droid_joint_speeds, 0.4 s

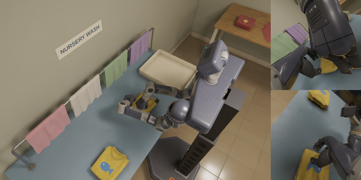R joints -28 18 -6 86 15 -87 -38, 382 41 888, -7 -26 -96, 26 93 -27, 31, tips 15 23 124, 24 70 125, 6 70 125, -10 41 67, -21 39 59. L joints -27 25 41 68 39 -86 -90, 498 39 883, 8 -30 -95, -23 92 -31, 36, tips 15 -21 125, 24 -72 125, 6 -72 125, -10 -40 66, -21 -39 60. Torso joints 698. Base. Camera -16 781 2218, 34 -51 -79, -82 -58 3

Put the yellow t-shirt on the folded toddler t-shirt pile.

[0.00, -0.02, 0.00, -0.06, 0.00, 0.08, -0.02, 0.46, 0.000, -0.025, 0.000, -0.001, 0.025, -0.001, 0.000, 0.026, 0.000, 0.000, 0.000, 0.000, 0.000, 0.000, 0.000, 0.01, 0.00, 0.00, -0.08, 0.01, 0.06, -0.06, 0.46, 0.000, 0.019, 0.000, 0.001, -0.019, 0.000, 0.000, -0.020, 0.000, 0.000, 0.000, 0.000, 0.000, 0.000, 0.000, 0.000, 0.000, 0.000, 0.000]
